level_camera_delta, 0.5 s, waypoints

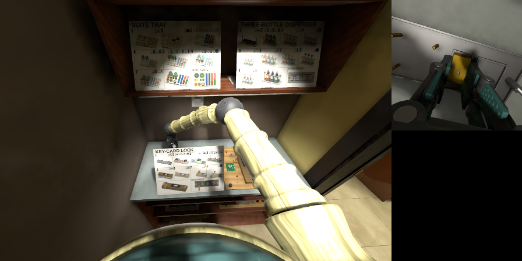R -175 810 689, 0 100 0, -100 0 -4, 25. Base. Camera 844, 0 65 76, 100 0 0

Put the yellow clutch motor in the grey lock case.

R500501500500499501515 B500500500
